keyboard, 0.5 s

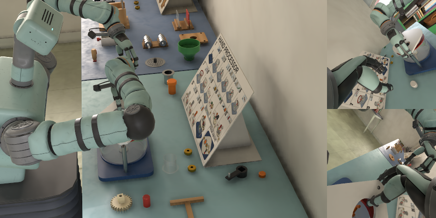R -189 939 1492, 2 100 2, -18 -2 98, 44, tips 13 -1 105, 19 56 106, 3 55 105. L -156 875 1626, 16 97 -20, -59 26 76, 40, tips 13 -13 105, 20 -66 106, 5 -66 106. Base. Camera 1082, -2 55 84, 100 4 0

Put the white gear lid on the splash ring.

R> a1 f13 j1 x15
